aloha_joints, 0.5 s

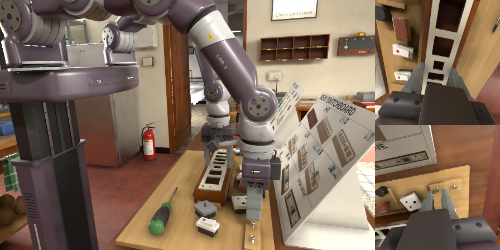R joints 1 76 9 60 0 36 -1, 559 -203 67, -1 0 -100, 0 -100 0, 21. L joints -21 61 24 78 0 18 -69, 452 36 64, 0 0 -100, -100 0 0, 57. Torso joints 871. Base. Camera 551 -662 363, -26 93 -24, 96 26 -3
[-0.374, 1.056, 0.411, 1.353, -0.002, 0.320, -1.197, 0.61, 0.026, 1.320, 0.165, 1.042, -0.008, 0.622, -0.017, 0.22, 0.871, 0.000, 0.000, 0.000]

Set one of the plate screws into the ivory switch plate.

[-0.375, 1.060, 0.410, 1.350, -0.002, 0.322, -1.197, 0.50, 0.024, 1.388, 0.162, 0.989, -0.011, 0.601, -0.003, 0.21, 0.871, 0.000, 0.000, 0.000]
